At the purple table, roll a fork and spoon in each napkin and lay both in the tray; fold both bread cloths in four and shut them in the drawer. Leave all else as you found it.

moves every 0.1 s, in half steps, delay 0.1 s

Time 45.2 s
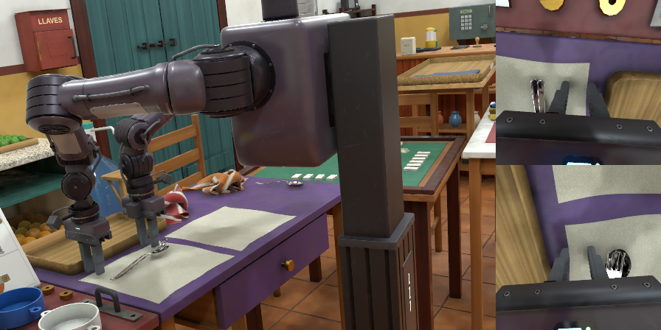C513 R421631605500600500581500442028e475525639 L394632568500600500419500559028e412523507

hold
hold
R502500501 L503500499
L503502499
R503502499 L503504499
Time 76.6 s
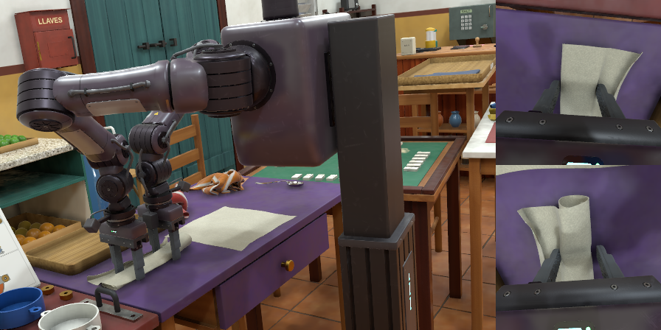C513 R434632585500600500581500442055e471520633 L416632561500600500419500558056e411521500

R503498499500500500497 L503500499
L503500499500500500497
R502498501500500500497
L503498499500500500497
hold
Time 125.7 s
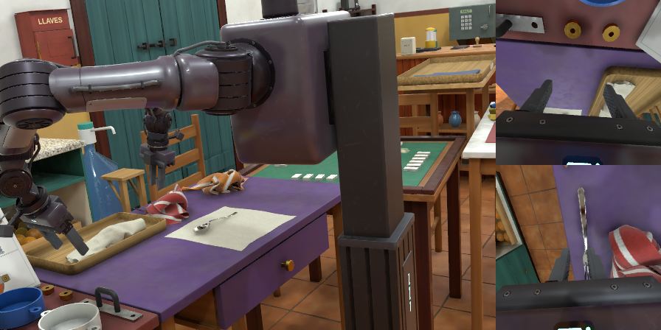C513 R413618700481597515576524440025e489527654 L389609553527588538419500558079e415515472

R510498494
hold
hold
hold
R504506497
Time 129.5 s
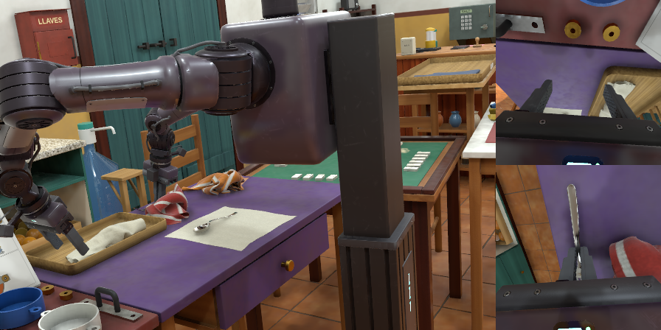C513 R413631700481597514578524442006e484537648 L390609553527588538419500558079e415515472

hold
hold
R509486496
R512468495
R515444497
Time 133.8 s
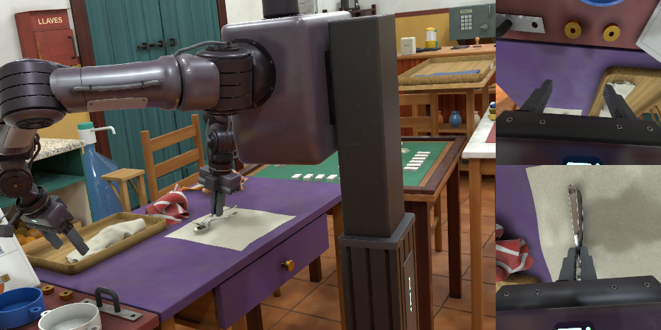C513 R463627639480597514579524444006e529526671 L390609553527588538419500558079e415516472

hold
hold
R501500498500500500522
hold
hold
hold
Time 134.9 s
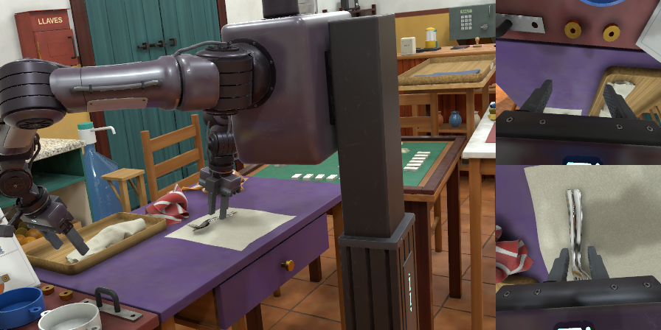C513 R463628639480597514579524444028e529526671 L390609553527588538419500558079e415516472

hold
R502484496497500496500 L504498500496500503497
R504468493495500493500 L507498504493498505488
R500452487494500490500 L510498508489496508500
R494444481491500488500 L513500509485496510479
R473454474492498489500 L515500510483496511500
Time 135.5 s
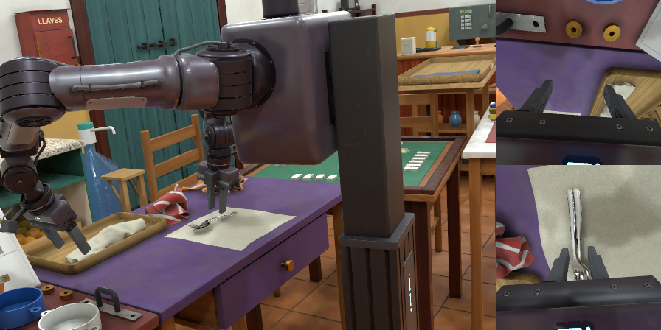C513 R463621638485598511580519443028e528524671 L391609554524591534418500557079e415515473

R450470466494496490500 L515498510480494512484
R436480458495494493500e412486477 L514498512480494512500
R431486455495492493500 L514498512482496513490
R431488455495492493500e410484460 L515498510482496513500
R434488455497494494500e413476455 L515498510483494511492
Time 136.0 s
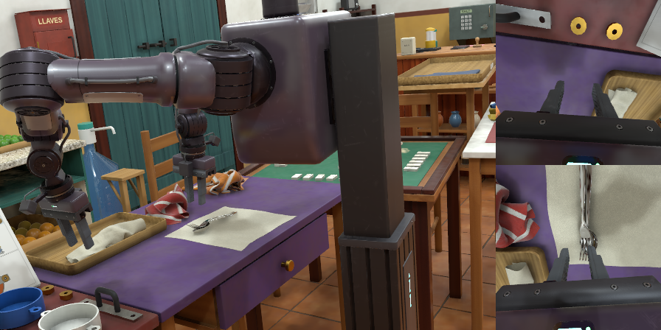C513 R449613629494600504584508446028e510520667 L394609557511598517415500553039e413511481

R434488457497494494500e421478452 L515498510483494511500
R441490461496494495500e433478452 L516498509483496511496
R454490472497496496500e448480458 L512496507486498508500
R469492481499496497500e463496468 L509496505491498504500
R485496490498498499500e483506486 L505498503496498503500
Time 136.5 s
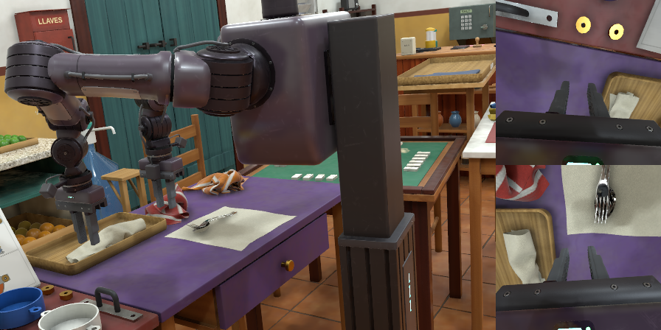C513 R432611618500600501587501450028e490514654 L397609560501600502413500550027e412509492

Re494500494
hold
hold
hold
hold
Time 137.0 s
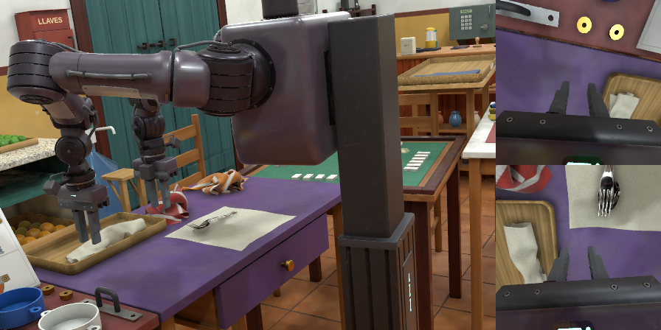C513 R429610617500600500587500451028e488513653 L398609560500600500413500549027e412509494

R504500500
hold
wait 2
B499496498
B497486493
B494473485
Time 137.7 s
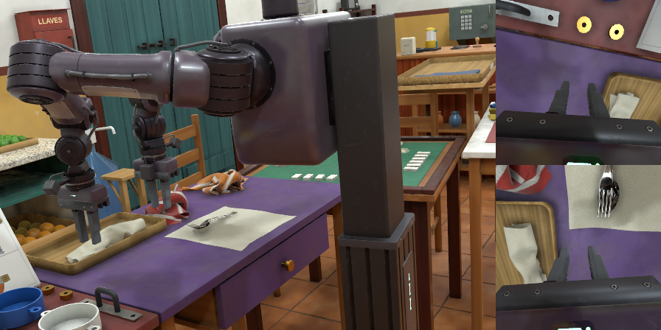C513 R430610618500600500587500451028e491514655 L398609561500600501413500549027e413509497

B491460478
B488450473
B487446472
B487447472
B489453475
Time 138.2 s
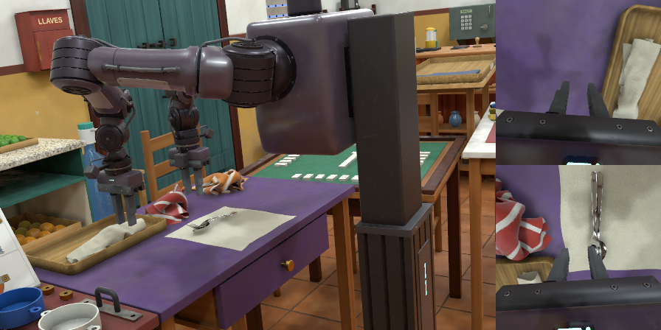C513 R453611643500600500583500444028e514513674 L416609590500600500417500556027e424509522

R497498492 B491463480
B494475486
B498489493
hold
hold
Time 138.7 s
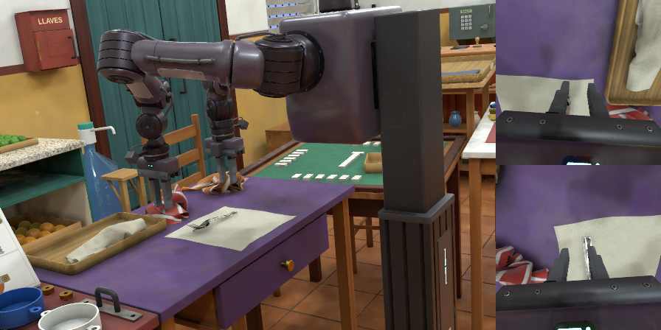C513 R473610662500600499579500438028e535514688 L432609611499600500421500562027e435509542

hold
hold
hold
hold
hold
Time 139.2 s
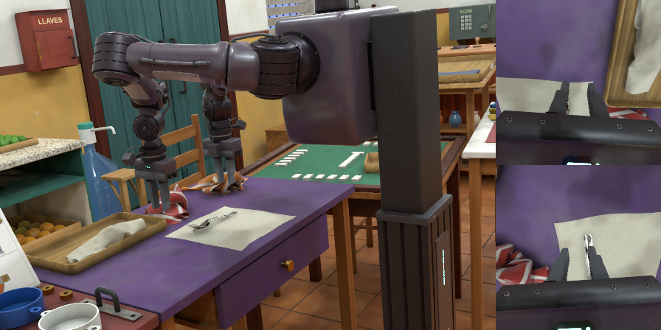C513 R471610661500600500579500438028e535514688 L431609610500600500421500562027e435509542

hold
hold
R498504499 L504506506
R493512502 L508512518
R488522504500498500500 L511522529500498500500
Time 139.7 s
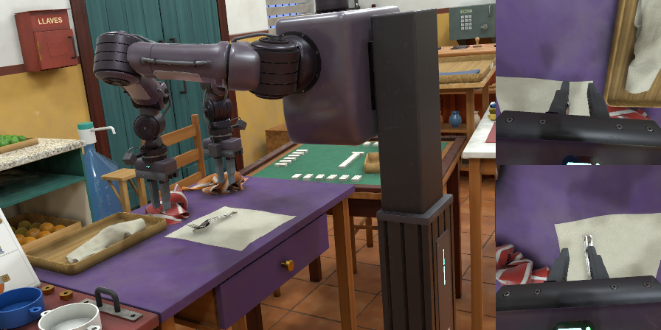C513 R471611661500600500579500438028e534514688 L431610611500600500421500562027e435509543

R483528507500496500500 L512530538
R479532505 L512536543500496500500
R479532505500496500500 L513536545
R479534505 L514538543500498500500
R482536504501498503500 L514540539
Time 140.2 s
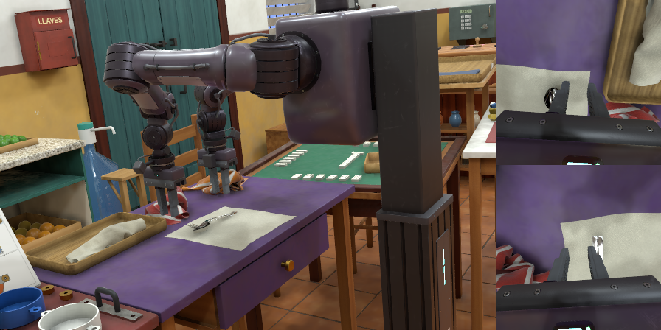C513 R466619663501600500580499441028e529518685 L434618621500600500420500560027e437515555

R489540502501498503500 L509542527
R493542502 L506544513501498503500
R498536499 L502536505
R501526498 L502526501500500500500
R503512499 L503512497
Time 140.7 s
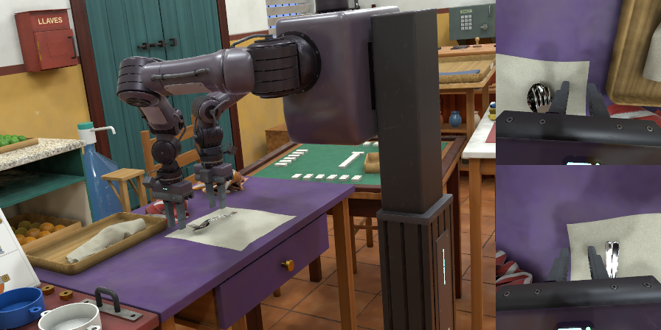C513 R462631664500600500581500441028e525526681 L436631628500600500419500559027e440524564

hold
L501498498
R501498498
hold
R503502499 L501500498
R503504499 L501502498
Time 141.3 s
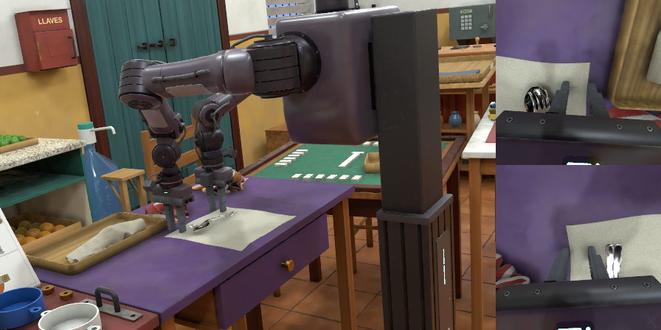C513 R462632664500600500581500441028e525526681 L436632628500600500419500559027e440524564

R503504499 L503504499
R503504499500500500497
R503506499500500500490 L503502499
R503506499500500500494 L501502498500500500496
L501504498
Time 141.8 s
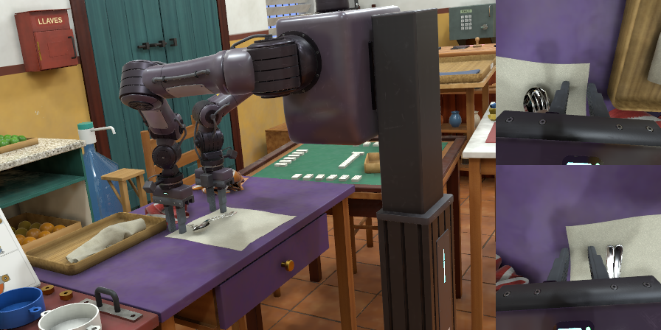C513 R462633664500600500581500441028e525527681 L436633628500600500419500559027e440525564

L501504498500500500496
R500506500500500500505
hold
hold
R503506497500500500495 L501504498500500500495
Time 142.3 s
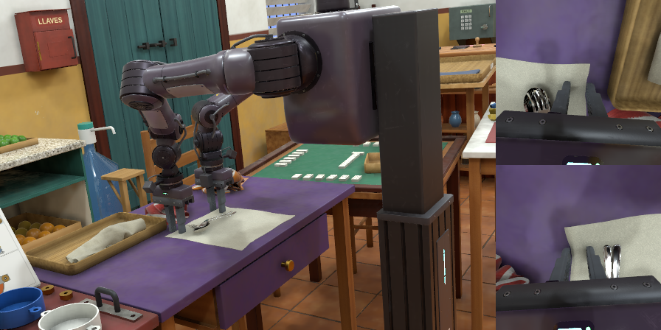C513 R462633664500600500581500442024e525527681 L436633628500600500419500559024e440525564

hold
hold
L503502499
hold
hold
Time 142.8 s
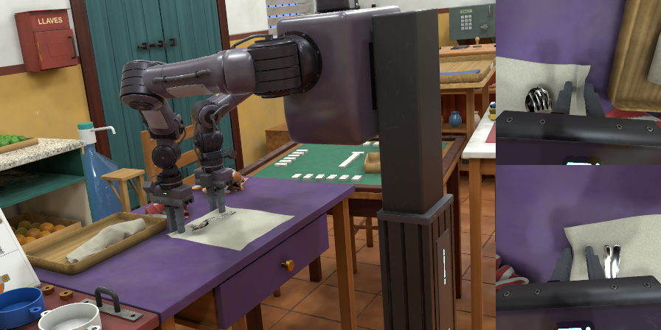C513 R462633664500600500581499442019e525527681 L436633628500600500419500559019e440525565

R502504501502500501496 L501502498500500500496
hold
R502506501 L501504498
hold
hold
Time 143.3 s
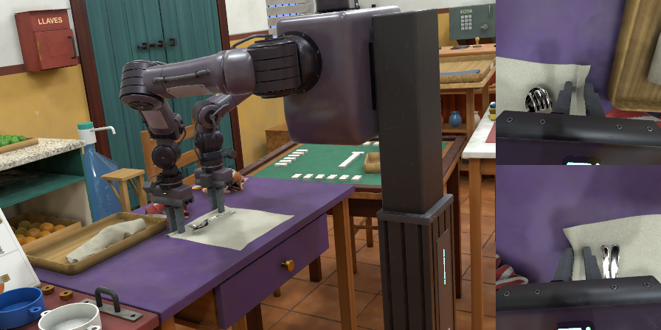C513 R462633664500600500581500442015e525527680 L436633628500600500419500559015e440525565

L503502499
R502506501500500500496 L503502499500500500496
L501504498
hold
hold
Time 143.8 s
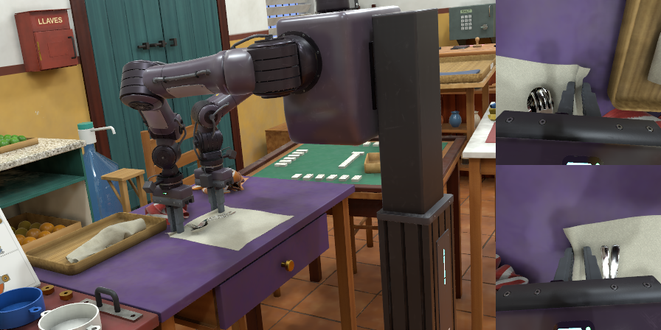C513 R462633664501600500581500442015e525527680 L436633628500600500419500559011e440525564

L501502498
hold
R503506499500502500497 L501504498500500500497
R503506499499502502497
hold
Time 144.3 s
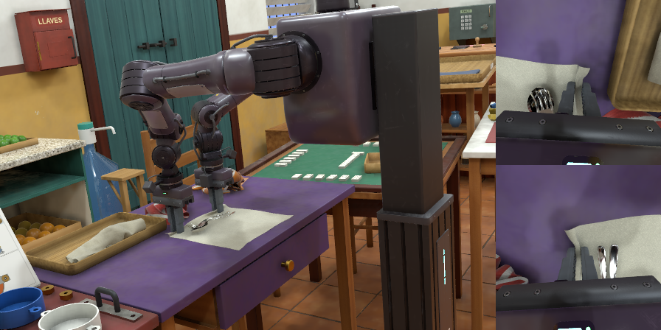C513 R462633664501600500581499442008e524527680 L436633628500600500419500559011e440525564

hold
hold
hold
R502506501502500501495 L501502496500500500495
hold
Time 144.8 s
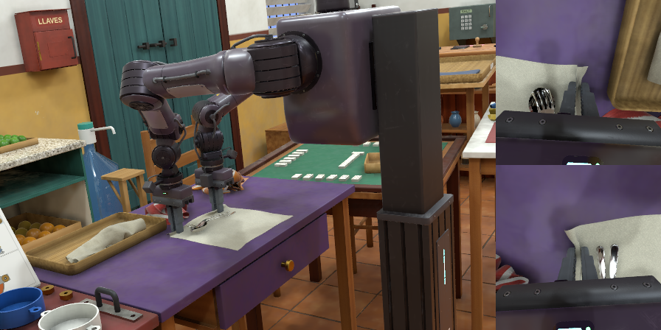C513 R462633664500600500581500441008e525527681 L436633628500600500419500559003e440525564

L501504498
R503506499500500500500
hold
R502508501
hold
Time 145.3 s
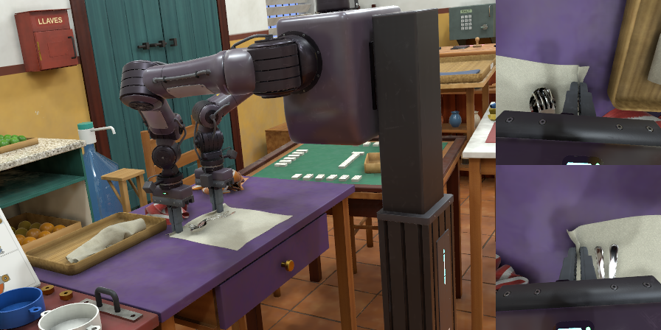C513 R462633664500600500581500441006e525527681 L436633628500600500419500559002e440525564

R502506501
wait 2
R504498499503500503500 L503496497501500503500
R507490498504500506500 L506488496504500506500
R510476495505500508500 L509474493507498511500
R515466493509500512500 L514464490510498514500
R519466488514500516500 L517464487511500517500
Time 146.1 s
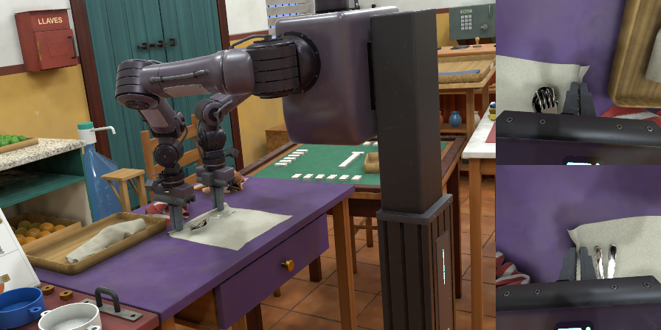C513 R463629664495600504581506442005e529524685 L437629627494600504419493558002e438522559

R519468488514500520500 L517468487514500520500
R519472488516500521500 L517472487515500523500
R519476488516500521500 L518476485513500522500
R522482487516500521500 L521482484514500520500
R525488484516500521500 L523488483516500521500
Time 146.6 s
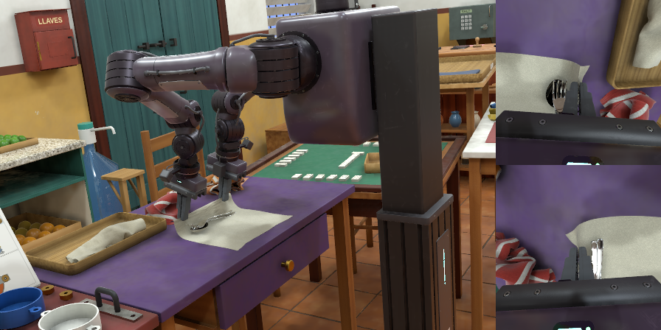C513 R468622660478596517578528444002e535521689 L441622624477596516422472556002e436518552

R526494482515500523500e505498504 L526492482515500523500e499500497
R526496482515500523500 L526496480515500523500e501502503
R528500482516500521500 L526500480515500523500e498510510
R528506480514500520500 L526506480514498520500e501518515
R528512480514500520500 L526512480512498519500e504526523
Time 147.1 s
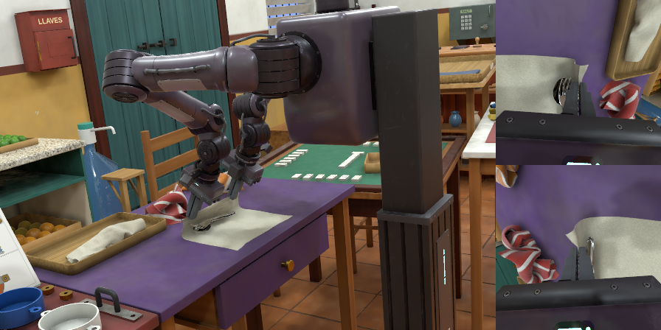C513 R475621655457585531569553451002e536522689 L449620619457584531431446549002e436520552

R528518480513500517500 L528518480512500519500
R528522482512500515500 L526522480511500517500
R525522484510500512500 L524522481510500514500
R520518486 L520518486
R512512490 L514514490500500500500
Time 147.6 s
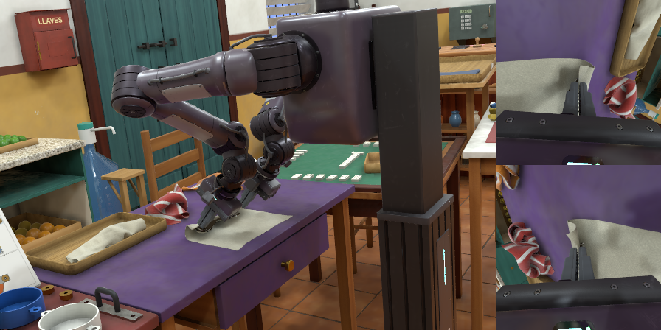C513 R482626651446574539560567457002e533530687 L455625614445574539440433543002e437528556

R508506496
L503502497
hold
hold
R503500499500500500512 L501498498500500500512
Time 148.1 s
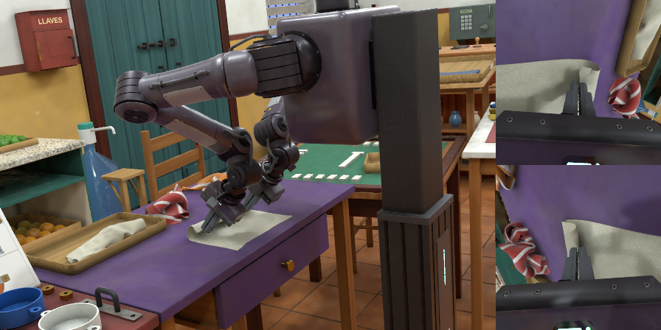C513 R483627650446574540560567457002e533532686 L457627613445574539440433543002e438530557

hold
R501498498
hold
hold
hold
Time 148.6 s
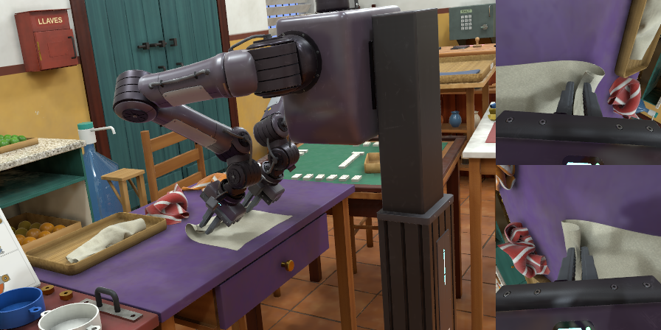C513 R483627650446574540560567457014e533532686 L456627613446574539440433543014e438530557

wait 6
R501498496
hold
hold
hold
R509496493497500497500 L510496495497500497500
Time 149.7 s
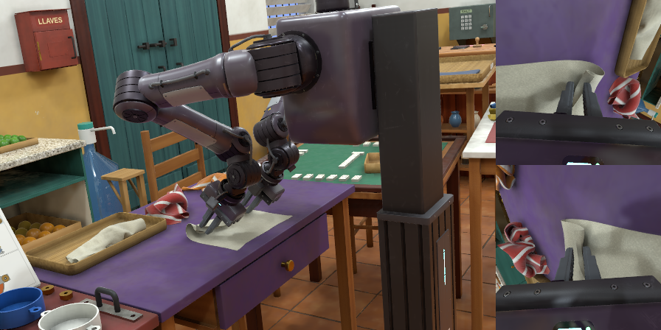C513 R483627649446574540560567457014e533532686 L457627613446574539440433543014e438530557

R517492487493500491500 L519494488493500491500
R526488480488500485500 L528490482488500485500e496492492
R532486477486500480500 L533488480485500482500
R532486477485500477500 L533486480484502479500
R529486479485500477500 L531486479485500477500
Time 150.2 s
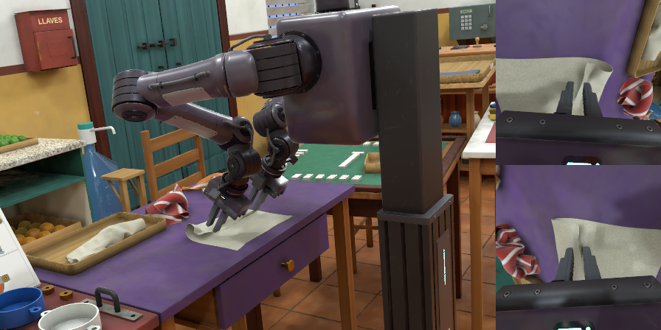C513 R489625645456584532568554451014e535531688 L463625609455584532432445549014e437529555

R527484478485500477500 L528484480485500477500
R526486480483502477503 L526486480483500477503
R529488479483502477500 L528490480483500477500
R531492479483500477508e509482505 L530492481483500477508
R532496477483498477500e503474503 L533494478484500475500
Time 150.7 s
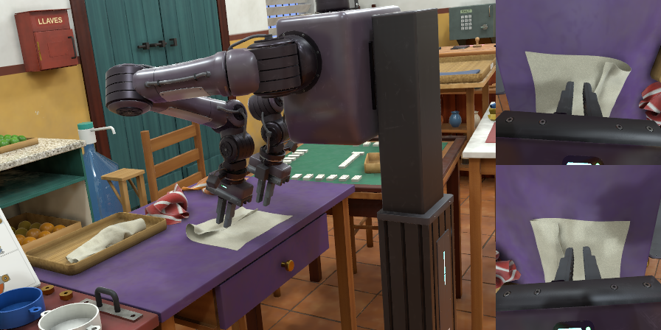C513 R497622639476596517577530444019e539528690 L470622604475595517423470556014e435525550

R532498477485500477504e497476501 L534498476483500477512
R532498477485500477500e501488498 L532500477485500477500
R529498479485500477500 L529500479486500480500
R523498483489500483500 L523498483489500483500
R517500489493500489500 L517500489493500489500
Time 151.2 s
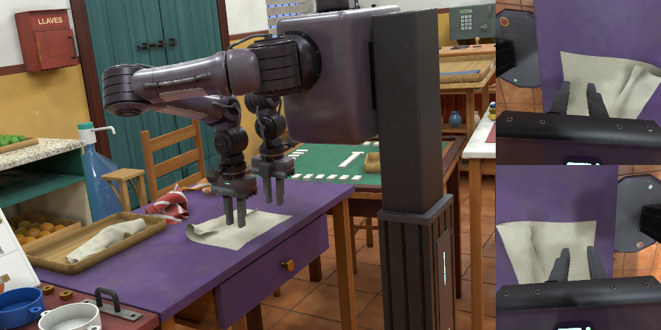C513 R505621633498600502581503441026e539524691 L479621597498600502419497559026e435525546

R509500493496500494500 L508500495496500494500
R505500498498500499503 L503498497498500499503
L503498499
hold
R501498498
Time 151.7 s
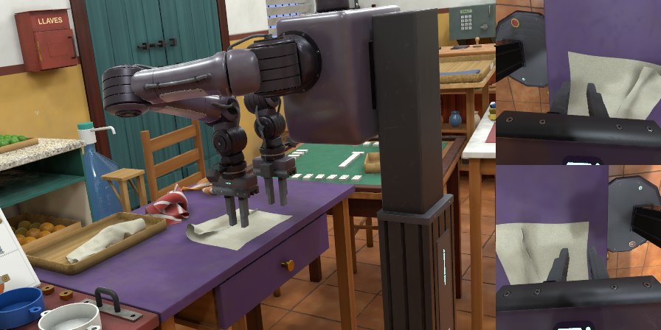C513 R506621633500600500581500441029e540524691 L480621597500600500419500559026e435525547

hold
hold
hold
hold
R503510499 L501510498
R503522497 L501522496
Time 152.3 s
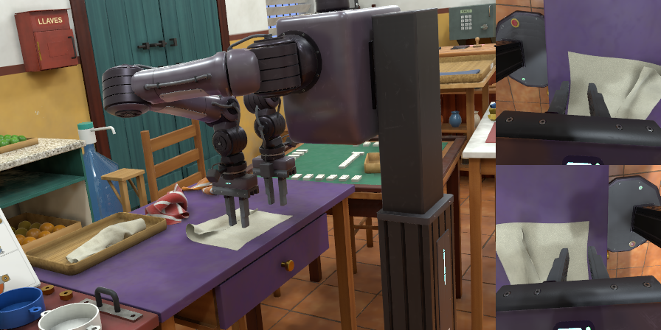C513 R506622633500600500581500441029e540524691 L480622597500600500419500559029e435525547

R504534495 L501534496501500498500e502514501
R504540495 L502540494
R506536496501500498500 L501534496
R503524497 L503524497
R503512497 L503512497
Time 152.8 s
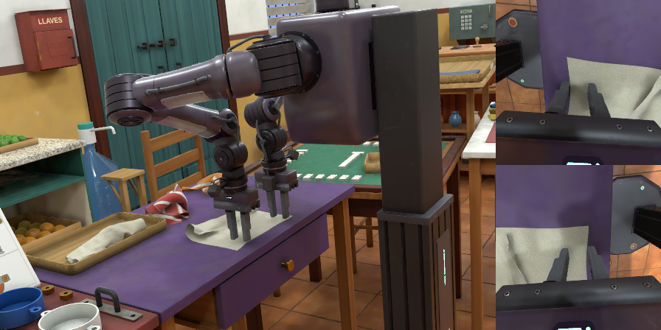C513 R507632632501600500581499441029e538531690 L480632596501600500419501559029e435531547

hold
hold
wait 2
R502500501 L500502500
R502502501
hold
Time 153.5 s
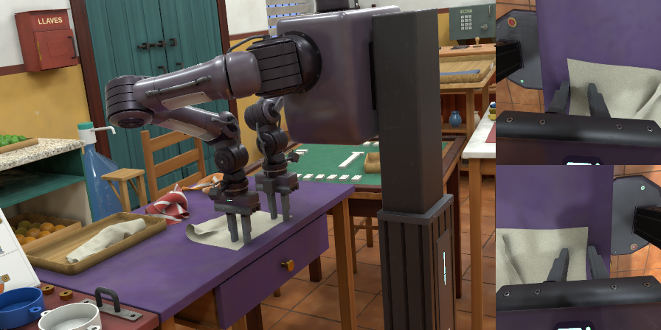C513 R507632632501600500581499441029e538531690 L480632596500600500419500559029e435531547

R501500498 L503500499500500500497
R501502498500500500497 L503502499500500500509
R501502498500500500494 L503504499500500500504
L503506499
R503502499500500500494
L501504498
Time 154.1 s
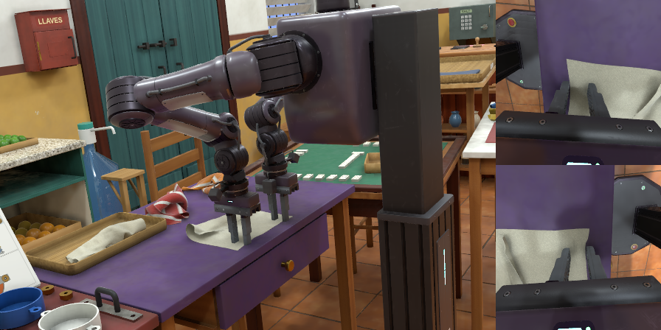C513 R507633632500600500581500441023e538531690 L480633596500600500419500559028e435531547

hold
R503504499500500500500
R503504499500500500496 L501504498500500500496
R503502499
hold
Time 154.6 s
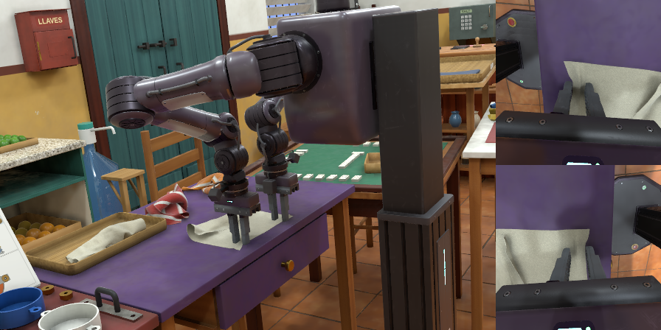C513 R507633632500600500581500441023e538531690 L480633596500600500419500559019e435531547

hold
hold
hold
R503502499500500500496 L503502499500500500496
hold
L501504498
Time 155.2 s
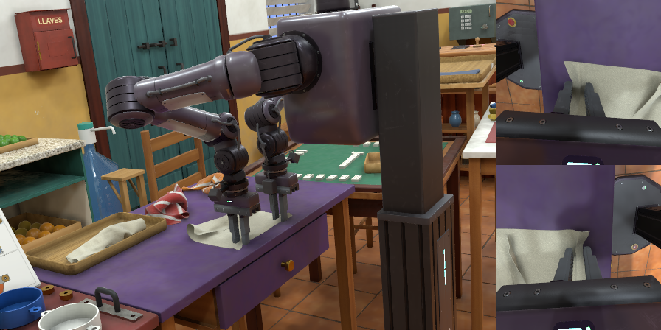C513 R507633632500600500581500441016e538531690 L480633596500600500419500559019e435531547

hold
hold
hold
R503502499500500500495 L501504498500500500495
hold
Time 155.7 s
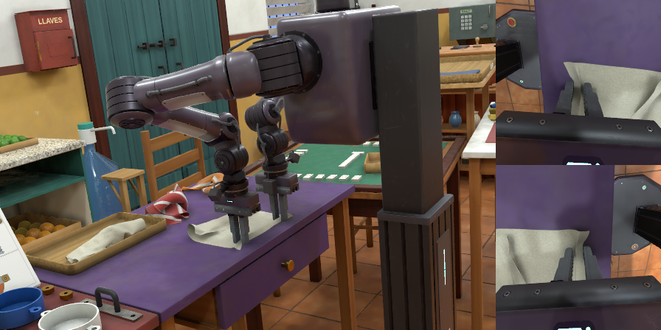C513 R507633632500600500581500441015e538531690 L480633596500600500419500559011e435531547

hold
hold
hold
R503504499
R503504499500500500497 L501504496500500500497
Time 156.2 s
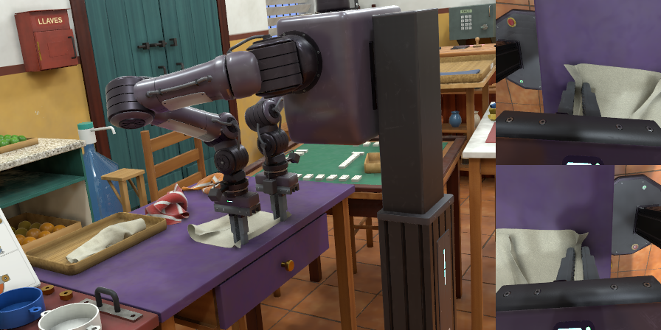C513 R507633632500600500581500441011e538531690 L480633596500600500419500559011e435531547

R503502499
hold
hold
L501504498
hold
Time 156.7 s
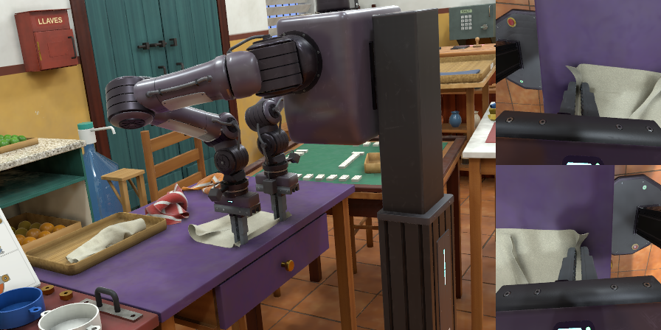C513 R507633632500600500581501441007e538531690 L480633596500600500419500559007e435531547

hold
hold
L501506498
R503504499
L501504498
R503502499
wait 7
R503504499
hold
R503502499
L501506498
hold
L501504498
hold
hold
hold
R503504499
hold
R503502499
hold
hold
hold
hold
hold
hold
R503504499 L501506498
hold
R503502499 L501504498
hold
hold
hold
hold
hold
hold
R503504499
hold
R503502499
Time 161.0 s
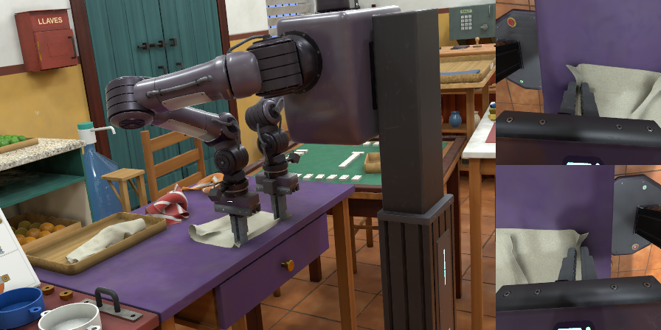C513 R507633632500600500581501441007e538532690 L480633596500600500419500559007e435531547

L501506498
hold
L501504498
hold
R503504499
hold
R503502499
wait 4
R500494500499500497500 L500496500
R497482503497500497500 L497484501499498497500
R492466505495500496500 L492468505497498497495
R489456507496500494500 L487456508497500497500
R481452512496500494500 L481452512498500495500
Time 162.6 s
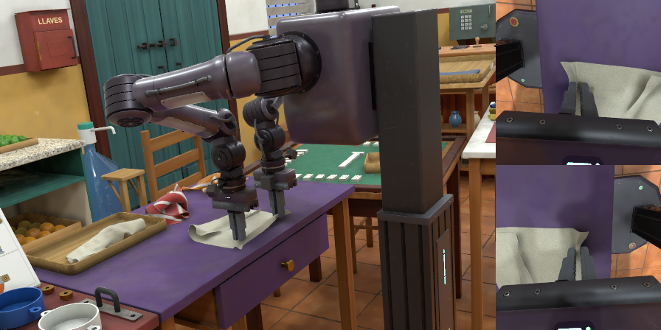C513 R506629632502600498581497441007e539529691 L479629597502600499419502558006e435530546

R480462514498500495500 L481462510496500494500
L491482507
hold
R503500499
L503498499500500500528
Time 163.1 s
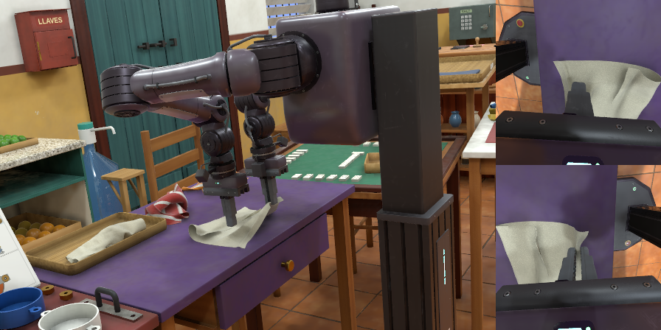C513 R502621635506600496581493442007e540525691 L475622599505600496419506558000e434525545

hold
hold
hold
hold
hold
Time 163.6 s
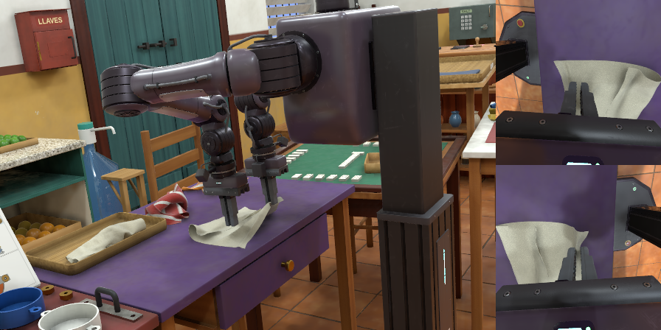C513 R502621635506600496581493441007e540525691 L476621599505600496419507558013e435525545

hold
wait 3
R505504498 L505504498
R508510495501500503500 L508508495501500503500
R512520490502500505500 L514512490502500505500
R517526487502500505500 L519514488504500506500
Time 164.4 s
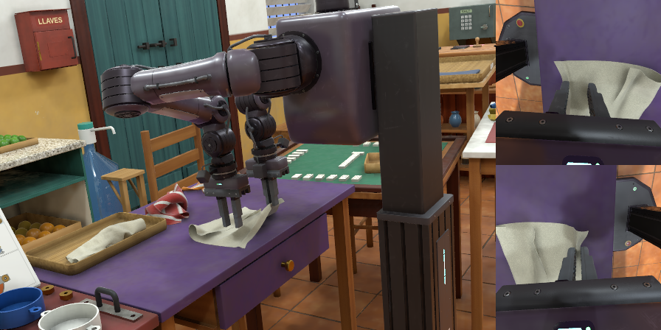C513 R503623634504600497581495441007e540527691 L476623598504600497419505558028e435526546

R519528488503500503500 L522516487
R517526487505500504500 L519516488503500503500
R512520490502500505500 L516514491503500503500
R509514493501500503500 L511510493501500503500
L506504496
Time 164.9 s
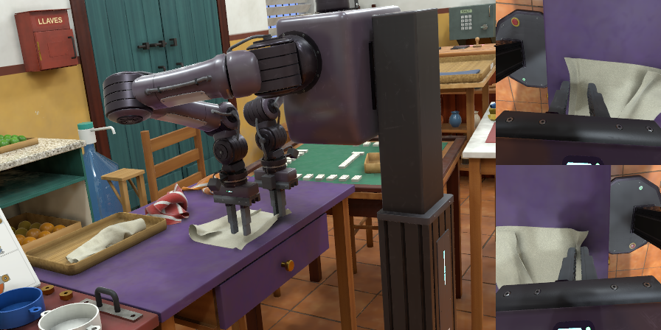C513 R507630631500600500581499441007e539531690 L481627596501600500419501558028e435529546

R503502499
hold
hold
L502502501
L499508502502500501503
